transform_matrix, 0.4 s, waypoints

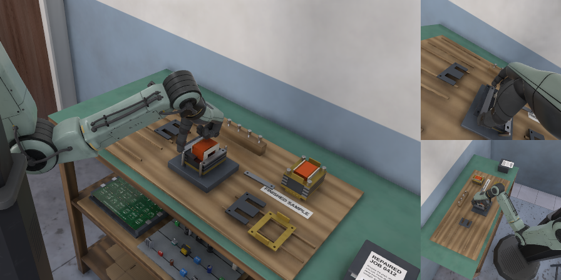R 237 -474 94, 12 11 -99, 64 -77 -1, 59, tips 19 3 148, 19 110 150, 8 52 89, -13 48 80. Base. Camera -632 -324 744, 79 -18 -59, -16 -98 9
matrix: 0.760 0.638 0.123 0.237 0.629 -0.770 0.110 -0.474 0.165 -0.006 -0.986 0.094; gripper: 0.059; thumb: 0.019 0.003 0.148; index: 0.019 0.110 0.150; middle: 0.008 0.052 0.089; ring: -0.013 0.048 0.080
base: 0.000 0.000 0.000

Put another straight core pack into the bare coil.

matrix: 0.764 0.645 0.004 0.240 0.645 -0.764 0.005 -0.471 0.007 -0.001 -1.000 0.097; gripper: 0.047; thumb: 0.020 0.012 0.149; index: 0.020 0.102 0.150; middle: 0.008 0.052 0.086; ring: -0.013 0.048 0.076
